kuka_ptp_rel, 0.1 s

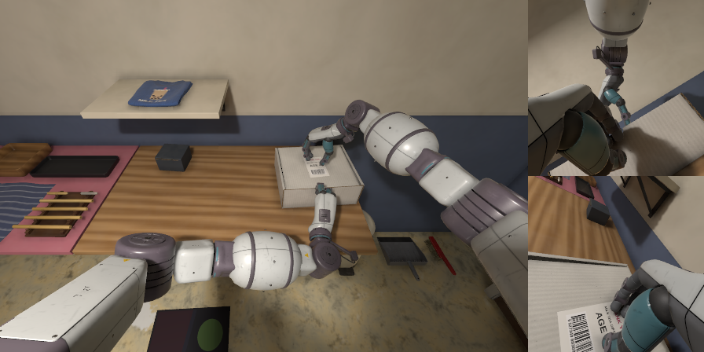R joints 78 29 -57 53 86 -60 -46, 910 -209 903, 1 1 -100, 57 82 1, 37, tips 22 29 154, 30 87 155, 6 86 154. L joints 67 9 -98 83 -48 -78 108, 732 -208 866, 85 -9 -52, -52 6 -85, 14, tips 21 -41 153, 30 -76 155, 6 -75 155. Torso joints 524. Base. Head 0 43. Camera 163 0 1504, 73 0 -68, 0 -100 0

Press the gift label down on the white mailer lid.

R: PTP_REL {A1 0.22, A2 -0.42, A3 0.08, A4 -0.85, A5 0.06, A6 -0.08, A7 -0.46}
R: GRIP(37.3)
L: GRIP(14.3)
